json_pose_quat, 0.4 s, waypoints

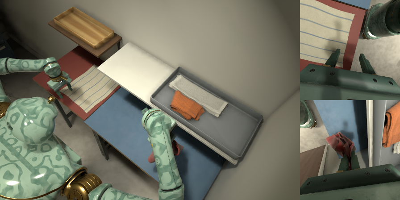R 429 -361 1158, 30 -12 -95, 95 -1 30, 9. L 409 306 881, -2 -15 -99, -100 2 1, 60. Base. Camera 96 -479 1960, 45 29 -84, 60 -80 5
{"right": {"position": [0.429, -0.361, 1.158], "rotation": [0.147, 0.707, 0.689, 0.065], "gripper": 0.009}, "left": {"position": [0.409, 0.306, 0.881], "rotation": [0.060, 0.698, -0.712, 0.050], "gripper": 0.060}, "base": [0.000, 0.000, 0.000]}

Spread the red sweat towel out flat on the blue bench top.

{"right": {"position": [0.430, -0.361, 1.161], "rotation": [0.148, 0.708, 0.687, 0.065], "gripper": 0.005}, "left": {"position": [0.409, 0.306, 0.885]}}
